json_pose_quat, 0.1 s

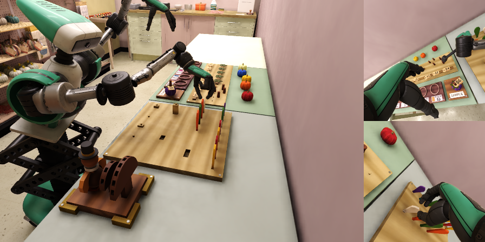R 717 -48 78, 6 -37 -93, 97 -21 14, 17, tips 15 31 125, 23 63 126, 6 63 125, -10 40 66, -21 39 59. L 519 196 312, 0 0 -100, -100 0 0, 96, tips 15 12 123, 21 -106 124, 4 -106 125, -13 -107 122, -28 -104 102. Base. Camera 600 -956 502, 2 86 -52, 100 -1 2
{"right": {"position": [0.717, -0.048, 0.078], "rotation": [0.165, 0.773, 0.605, -0.092], "gripper": 0.017, "thumb": [0.015, 0.031, 0.125], "index": [0.023, 0.063, 0.126], "middle": [0.006, 0.063, 0.125], "ring": [-0.010, 0.040, 0.066], "little": [-0.021, 0.039, 0.059]}, "left": {"position": [0.519, 0.196, 0.312], "rotation": [0.001, 0.707, -0.707, 0.000], "gripper": 0.096, "thumb": [0.015, 0.012, 0.123], "index": [0.021, -0.106, 0.124], "middle": [0.004, -0.106, 0.125], "ring": [-0.013, -0.107, 0.122], "little": [-0.028, -0.104, 0.102]}, "base": [0.000, 0.000, 0.000]}

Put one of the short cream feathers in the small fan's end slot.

{"right": {"position": [0.716, -0.049, 0.078], "index": [0.024, 0.063, 0.126], "ring": [-0.010, 0.040, 0.067], "little": [-0.021, 0.039, 0.060]}, "base": [0.000, 0.000, -0.001]}
